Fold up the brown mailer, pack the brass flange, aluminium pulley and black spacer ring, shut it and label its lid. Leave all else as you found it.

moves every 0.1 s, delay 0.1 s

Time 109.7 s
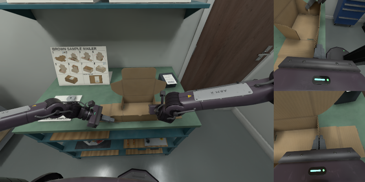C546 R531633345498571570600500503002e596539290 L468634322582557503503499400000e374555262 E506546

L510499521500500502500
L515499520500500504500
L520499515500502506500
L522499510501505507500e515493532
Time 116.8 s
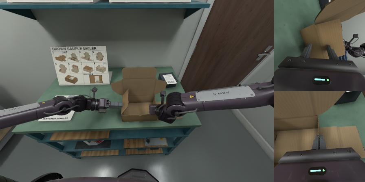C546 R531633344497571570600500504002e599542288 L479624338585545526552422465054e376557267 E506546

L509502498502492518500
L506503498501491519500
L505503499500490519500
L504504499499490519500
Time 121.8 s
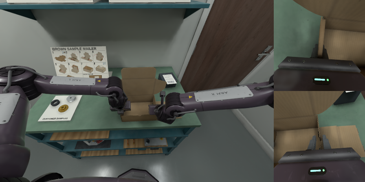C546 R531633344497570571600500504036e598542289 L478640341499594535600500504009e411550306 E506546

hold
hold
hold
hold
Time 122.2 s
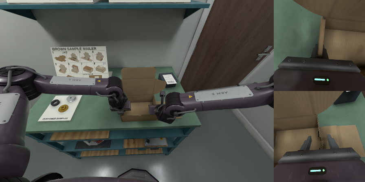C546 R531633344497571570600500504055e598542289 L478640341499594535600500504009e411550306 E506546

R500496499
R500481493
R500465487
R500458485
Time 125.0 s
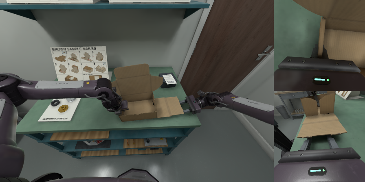C546 R565638342409541496496500600055e616561272 L478640341511593536599486504009e401552300 E506546

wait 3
R498499499
hold
hold
R498497499
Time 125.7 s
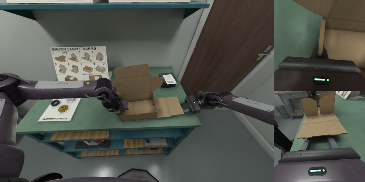C546 R565638342409541496496500600055e616561272 L478640341511593536599486504009e401552300 E506546

R495488499
R491479498499501500500
R487475498492505500500 L500500499500500502500
R484476498485509499500 L500500499500500505500
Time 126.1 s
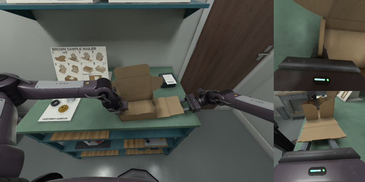C546 R560630341409541498501508600055e619557269 L478640341509593535599488504009e402552301 E506546

R483483499479512499500 L500500499501500506500
R484490499475514500500 L500500499501500506500e517494512
R484493498473515500500 L501500499500501507500
R484493498473515499500 L501500499500501506500
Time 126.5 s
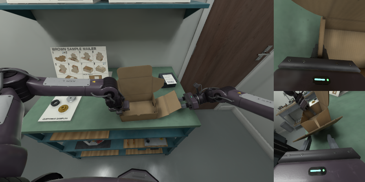C546 R553626341409541502522545587055e621558265 L478640341501594535600497505009e408549305 E506546

R484495499474514500500e500512498 L500500499501501504500
R483497499474514501500
R482499498474515501500
R481499498473515501500
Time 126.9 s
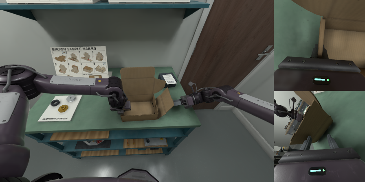C546 R547625341409541505535572560055e621562263 L478640341498594535600500505009e411549306 E506546

R481500498473515502500
R480500499476514502500
R479499499490508501500
R477497498505503500500
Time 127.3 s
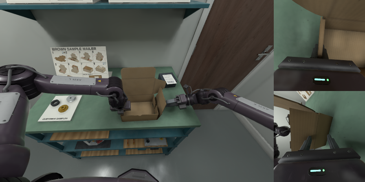C546 R539625341409540508541587529055e621567262 L478640341498594535600500505009e411549306 E506546

R477496497511501499500
R478497497510502497500
R481498498508503492500
R483500498506505488500
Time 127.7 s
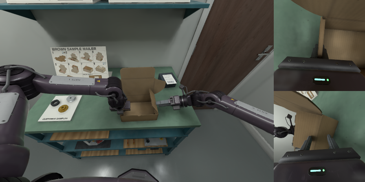C546 R531624341412544518547579539055e622567260 L477640341499594535600500503009e409549305 E506546

R486501498505507485500
R491503498504508483500
R494503498503509482500
R495504498502510481500
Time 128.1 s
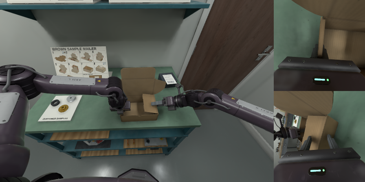C546 R527624340428562531569563536055e623564260 L478640341498594535600501504009e411549306 E506546

R496504498501510480500
R497504499500509481500e487490524
R497504500500509481500
R498505501500510481500
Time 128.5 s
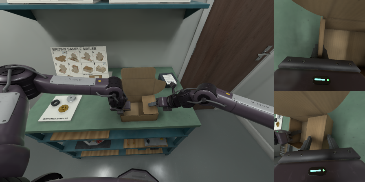C546 R526626340453579540588540525055e619560269 L478640341498594535600501504009e411549306 E506546

R499505501499510481500
R499505502499509481500
R499509504500509480500
R501513505500509481500
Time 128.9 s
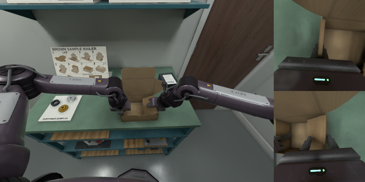C546 R525629342486589544599511510055e606557284 L478640341498594535600500504009e411549306 E506546

R505516506499507486500
R510517506498504491500
R513519502494502496500
R512518498492501498500
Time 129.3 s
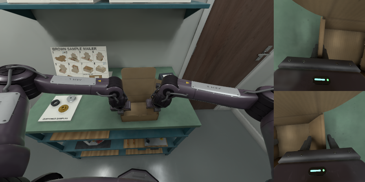C546 R529637344498592539600500504055e598558290 L478640341499594535600500504009e411549306 E506546

R507511497494500499500
R502504498
R501500499
hold
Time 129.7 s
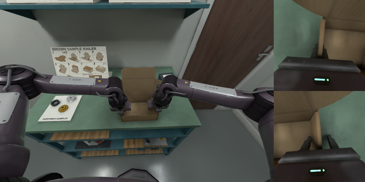C546 R530639343498594535600500504055e597559290 L478640341499594535600500504009e411549306 E506546

R501499499500500500460
R500499499500500500460
R500499499501500500460
hold
hold
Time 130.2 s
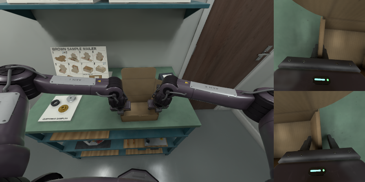C546 R530639343498593536600500504042e598559290 L478640341499594535600500504009e411549306 E506546

R501500499500500500460
R503500499500500499465
R504501499
hold
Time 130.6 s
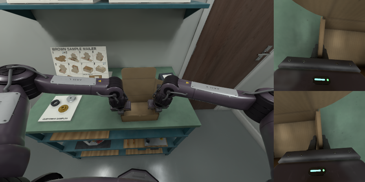C546 R530639343498593536600501504009e598559289 L478640341498594535600500504009e411549306 E506546

hold
hold
hold
R498504499500500500507
R498508499
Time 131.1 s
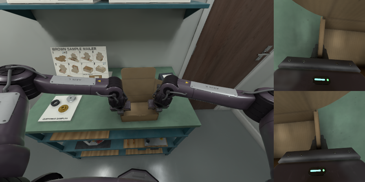C546 R531639343499593536600500504009e597559290 L478640341499594535600500504009e411549306 E506546

R498511499
R499515499
R499518499
R499518498500501500507
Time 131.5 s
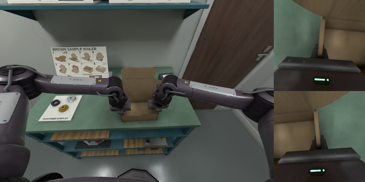C546 R531640344498594535600500505010e597560290 L478641341498594533600500504009e411549307 E506546

hold
R499513499
R499507500e501500500
R499501500
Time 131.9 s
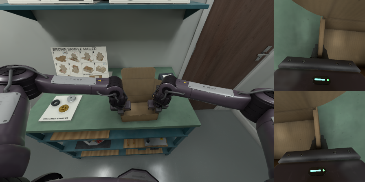C546 R531641344499594533600500504009e597559291 L478641341498594533600500504009e411549307 E506546

R499499500
hold
hold
hold
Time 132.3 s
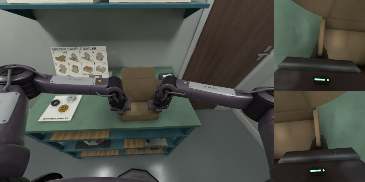C546 R531640343499594535600500504009e597559290 L478640341498594535600500504009e411549306 E506546

R498501499501500500516
hold
hold
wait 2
R499501499
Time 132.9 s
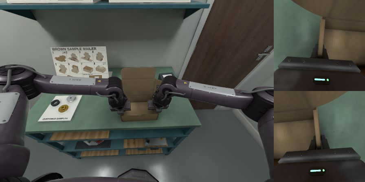C546 R530640343499594535600500504025e597558290 L478640341498594535600500504009e411549306 E506546

R499493496
R500479492e503485500
R500468489
R500465487501500500500e501461498
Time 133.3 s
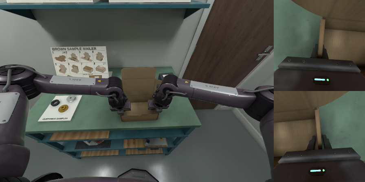C546 R530632340499594535600500504025e598553289 L478640341499594535600500504009e411549306 E506546

R501465486e499454497 L500499505501502500500
R501464487e500458494 L500499516501507500500
R510465492499499504500e517470482 L501499524501511500500
R526465500498496511500e542490463 L501499525500512499500
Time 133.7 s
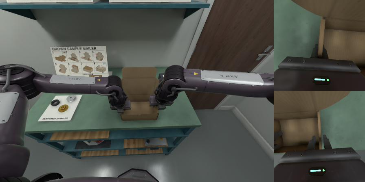C546 R532617336496593536600502505025e602535285 L479640347502594535600500494009e411549305 E506546

R537463505498494516500e553503450 L502499525501511500500
R541462507499493518500e546508448 L504498525501511500500
R541462507499493518500e536512452 L503499519501509499500
R539462507498493518500e525512461 L500499508
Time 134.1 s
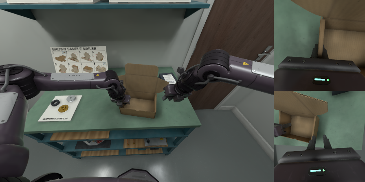C546 R546603338473591533596524513025e621538263 L479640357507594535598500479009e410549305 E506546

R529470505499495514500
R513485502500498507500
L499499499500500500500
hold
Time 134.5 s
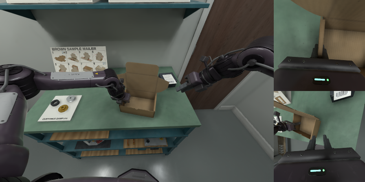C546 R557592340456585530590540518025e625540255 L479640358508593535597500477009e410548306 E506546

hold
hold
L499499498500500500540
L499499499500500500540
L499500499500500499540
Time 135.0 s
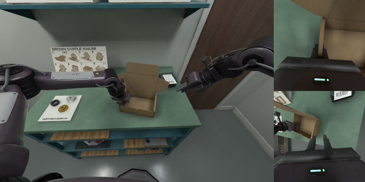C546 R557593340456585530590540518025e625540255 L479640358508593535597501477009e410548305 E506546

L500500499500500499540
L499500498500500500538
L499500499
hold
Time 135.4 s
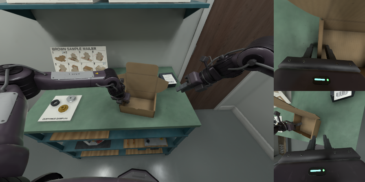C546 R557593340456585530590540518025e625540255 L479640358508594535597500477049e410548305 E506546

hold
L499498498
L498486494
L497472489
L497466486
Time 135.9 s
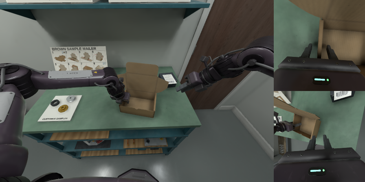C546 R557593340456585530590540518025e625540255 L479632355508593535597500477051e408546304 E506546

L497465486
L497466487
L492468488499502500500
L471477492496511502500
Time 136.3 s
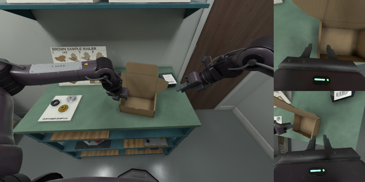C546 R557593340456585530590540518025e625540255 L477619350509593535597500476051e403540300 E506546

L447486496492520505500e468493473
L435494498489524505500e470495472
L434500499487524504500e480493478
L435505500487525502500e488494485
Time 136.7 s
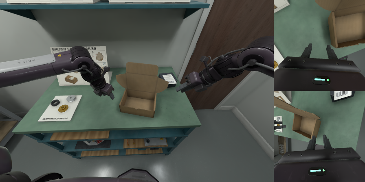C546 R557593340456585530590540518025e626540255 L452616350511598516584500446051e391537289 E506546

L436506501488525501500e494493491
L436508501491525500500e497493494
L436509501495526499500
L436510499500526498500
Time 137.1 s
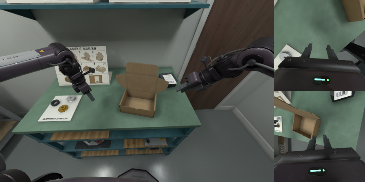C546 R557593340456585530590540518025e625540255 L419620351514599497553490416051e387535284 E506546

L436510497503525498500
L435506493506519499500
L437502490508512499500
L438503487507506500500
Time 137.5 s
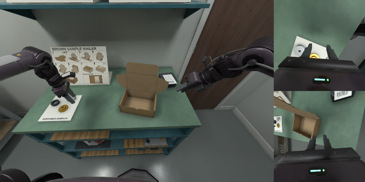C546 R557593340456585530590540518025e626540255 L395622349517599501532496405051e380539275 E506546

L443505486505502500500
L467503491
L490501496
hold
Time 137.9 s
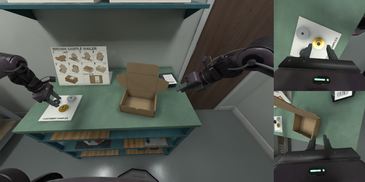C546 R557593340457585530590540518025e626540256 L379624346518598505530500405051e378542269 E506546

hold
hold
hold
L501498498
